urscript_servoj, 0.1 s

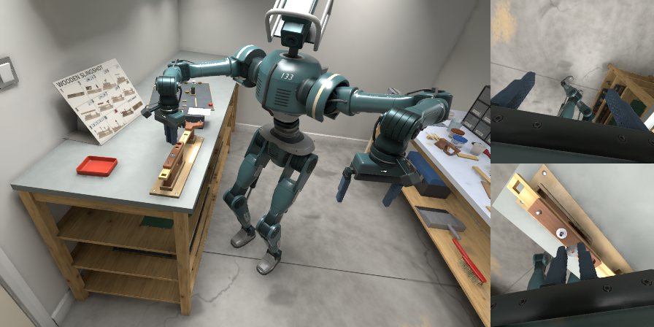R joints 83 27 -77 84 -97 99 43, 517 -120 160, 0 0 -100, 21 -98 0, 18. L joints 9 107 -3 93 -73 95 -133, 353 535 268, -1 1 -100, 71 -71 -1, 110. Torso joints 427. Base. Camera 930 649 690, -60 -55 -58, -73 68 10
servoj([1.4504, 0.4765, -1.3407, 1.4675, -1.6919, 1.7311, 0.7546]) # right
rq_move(214) # right
servoj([0.1566, 1.8732, -0.0598, 1.6255, -1.2713, 1.6629, -2.3230]) # left
rq_move(0) # left
set_torso([0.427])
set_base([0.000, 0.000, 0.0000])

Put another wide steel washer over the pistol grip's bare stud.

servoj([1.4517, 0.3185, -1.3649, 1.2544, -1.7317, 1.6844, 0.6964]) # right
rq_move(254) # right
servoj([0.1581, 1.8730, -0.0604, 1.6259, -1.2706, 1.6634, -2.3226]) # left
